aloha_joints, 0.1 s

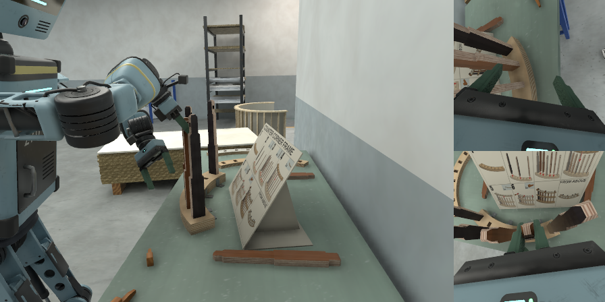R joints 98 23 -77 105 -124 91 71, 524 -48 288, 58 7 -81, 11 -99 0, 18. L joints 68 37 -75 118 -126 56 -49, 422 14 123, 31 -60 -74, -68 40 -61, 100. Torso joints 506. Base. Camera 488 -928 471, 16 95 -27, 98 -17 -2
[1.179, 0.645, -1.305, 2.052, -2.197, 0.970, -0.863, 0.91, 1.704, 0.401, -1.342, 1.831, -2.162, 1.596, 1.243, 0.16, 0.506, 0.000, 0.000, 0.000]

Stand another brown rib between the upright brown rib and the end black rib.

[1.186, 0.644, -1.301, 2.052, -2.194, 0.974, -0.864, 0.91, 1.691, 0.404, -1.353, 1.830, -2.171, 1.583, 1.243, 0.01, 0.505, 0.000, 0.000, 0.000]
